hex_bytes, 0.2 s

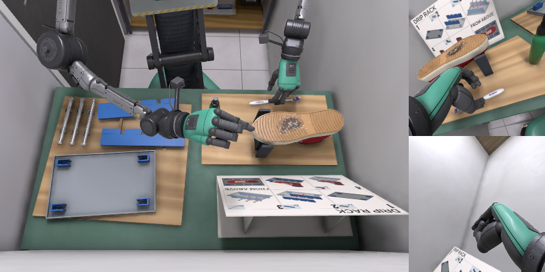R 108 547 228, 97 19 -18, 14 -96 -23, 0, tips 21 44 81, 18 48 125, 6 44 74, -10 40 66, -23 38 60. L 253 835 479, -19 98 -4, -13 1 99, 32, tips 15 -24 124, 24 -70 125, 6 -71 125, -10 -40 66, -22 -39 59. Base. Camera 911, 2 93 36, 100 -3 0

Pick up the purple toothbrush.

83E77873978D7486F6FFF8008008008008008008008008008008008008008008006DD81A8AD7D6675816A31800800800800800800800800800800800800800800800800800800
